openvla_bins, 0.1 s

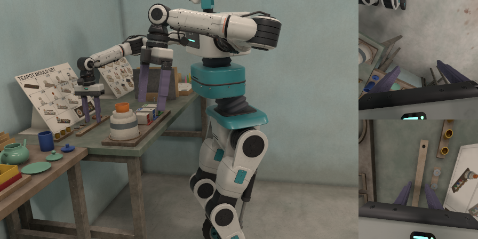R -401 0 1691, 6 96 29, -96 -3 28, 46. L -87 -53 1110, -13 97 18, 49 22 -85, 128. Base. Camera 496, -6 -96 -29

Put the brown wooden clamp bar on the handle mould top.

128 133 129 128 128 128 91 128 128 128 128 128 128 255 128 128 128
